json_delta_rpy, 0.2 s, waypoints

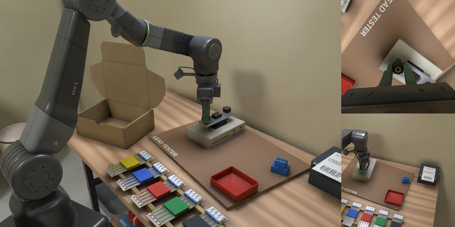R 549 -229 97, 0 0 -100, 93 38 0, 25. Camera -302 -662 573, 75 50 -43, 54 -84 -5

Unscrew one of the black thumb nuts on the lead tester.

{"arm": {"position": {"x": 0.2, "y": 0.0, "z": 0.1}, "rotation": {"roll": 0.1, "pitch": 0.0, "yaw": 24.5}, "grip": 0.32}}
